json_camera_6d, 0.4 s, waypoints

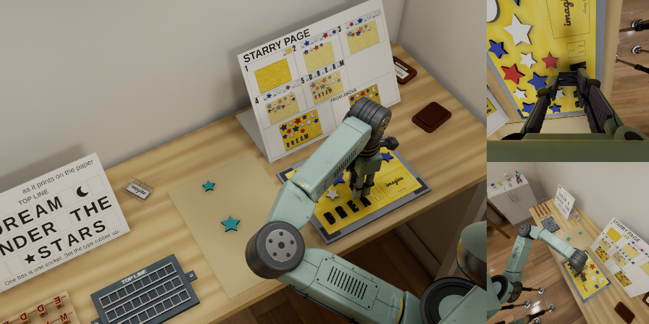R 274 55 1483, 4 60 80, 34 74 -58, 31. Base. Camera 2147, -5 -60 -80
{"arm": {"position": [0.274, 0.055, 1.483], "rotation": [0.939, -0.296, 0.177, 0.343, 0.740, -0.578], "gripper": 0.031}, "base": [0.000, 0.000, 0.000]}

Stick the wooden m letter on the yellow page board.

{"arm": {"position": [0.322, 0.061, 1.493], "rotation": [0.880, -0.400, 0.255, 0.472, 0.688, -0.552], "gripper": 0.026}, "base": [0.001, 0.000, 0.000]}
